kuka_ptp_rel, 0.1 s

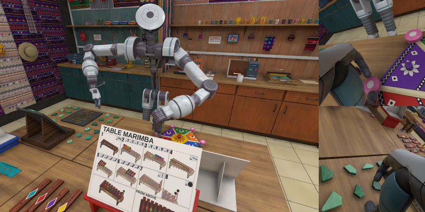R joints 16 89 -42 128 64 -27 3, 422 -349 916, 1 0 -100, 74 67 0, 31, tips 24 22 136, 24 94 137, 9 54 93. L joints 54 50 -67 94 98 -87 -103, 500 240 823, -1 1 -100, 76 65 0, 19, tips 24 -30 134, 26 -85 135, 9 -55 79. Torso joints 560. Base. Camera 1439 609 1536, -85 -32 -43, -35 94 1

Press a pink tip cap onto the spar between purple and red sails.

R: GRIP(31.3)
L: PTP_REL {A1 -0.16, A2 -0.13, A3 -0.06, A4 -0.29, A5 -0.15, A6 0.14, A7 -0.23}
L: GRIP(4.4)
